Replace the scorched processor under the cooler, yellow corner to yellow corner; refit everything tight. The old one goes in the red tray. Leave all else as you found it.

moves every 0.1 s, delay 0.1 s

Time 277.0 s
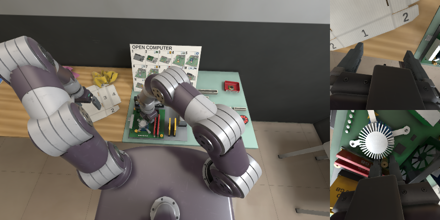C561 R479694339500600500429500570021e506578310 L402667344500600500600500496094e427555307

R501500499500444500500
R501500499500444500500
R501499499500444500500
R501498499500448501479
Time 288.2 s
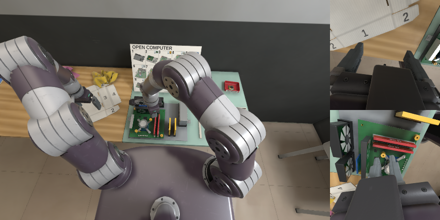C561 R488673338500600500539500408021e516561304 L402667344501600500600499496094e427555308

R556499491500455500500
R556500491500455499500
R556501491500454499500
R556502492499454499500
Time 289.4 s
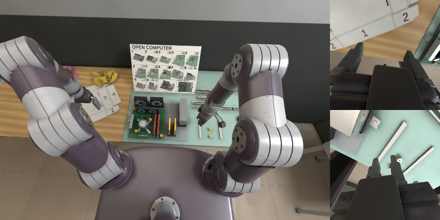C561 R555683330499600499569501573026e555559309 L402667344500600500600500496094e426556308

R530521495501474499500
R515519496500488499500
R505511498500496499500
hold
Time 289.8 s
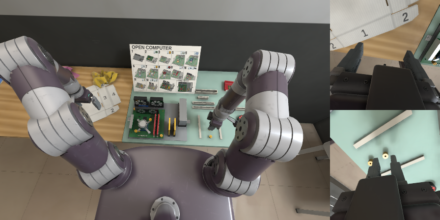C561 R568693328499600499535501594026e564568314 L401667344500600500600500496094e426556307

hold
hold
R501509499
R501519499
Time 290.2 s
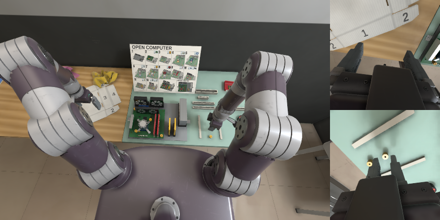C561 R568694329500600500535500594026e565569315 L402667344500600500600500496094e426556308

R501520498e502520505 Le500499500
R501516499e501516501 Le500499501
R500509499
hold
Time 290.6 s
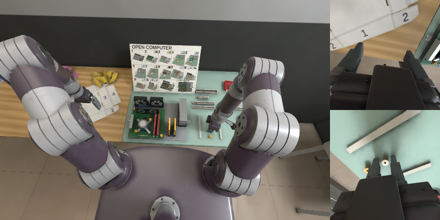C561 R568701328500600500535500594026e565576316 L401666344500600500600500496094e426555307

hold
R501499499500500500474
hold
hold
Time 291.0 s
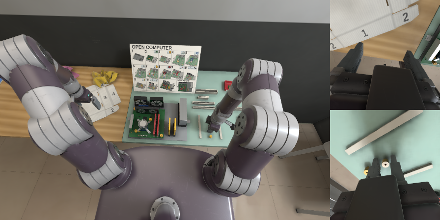C561 R568702328500600500535500594017e565576316 L402666344500600500600500496094e426555308

hold
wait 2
R500486499
R498472499501499500500
R489463500500492500500
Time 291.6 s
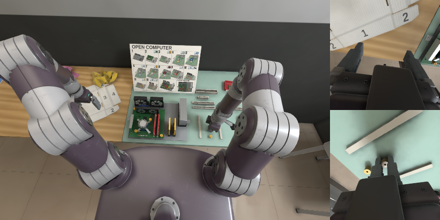C561 R568700328500600500535500594015e565574315 L401666344500600500600500496094e426555307

R477461502500484500500
R464465504499474500500
R455472504499466501500
R450476505500462501500
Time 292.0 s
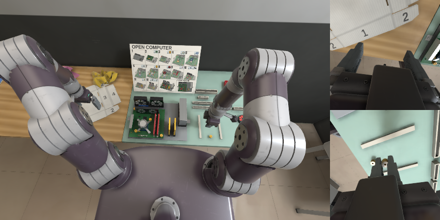C561 R559684330501600500514500599015e556560308 L401666344500600500600500496094e426555308

R449477505500462501500
R449479505499462501500
R448482505499462502500
R446487505500462502500
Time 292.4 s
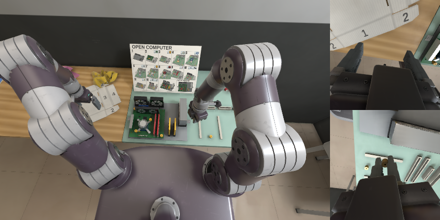C561 R538675332502600500460500591015e543554303 L402667344500600500600500496094e426555308

R445491506500462502500
R445495506499462501500
R445498505499462501500
R444500505500461502500
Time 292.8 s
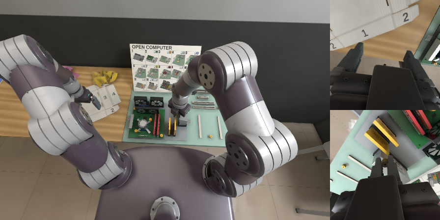C561 R515671335501600500417501556015e530554302 L402667344500600500600500496094e426555308

R444502505500461502500
R445504505500462501500
R445506506500462501500
R445508506500462502500
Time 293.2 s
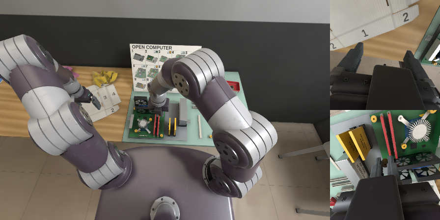C561 R491671337501600500400501503015e517560303 L402667344500600500600500496094e426555308

R446510505500462502500
R449514505500465501500
R455519504500470501500
R472525502500481502500
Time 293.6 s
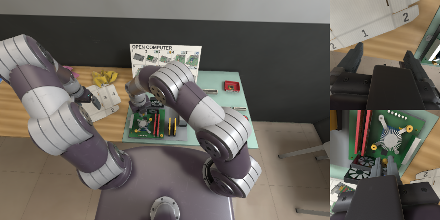C561 R466677340501600500415501447015e501574305 L402667344500600500600500496094e427555308

R489529500
R498523499
R500515499
R501507499
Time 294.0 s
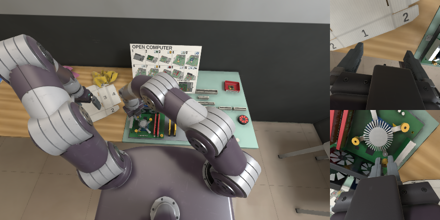C561 R461687340500600499422500438015e499581307 L402667344500600500600500496094e427555307

hold
hold
hold
R501504499
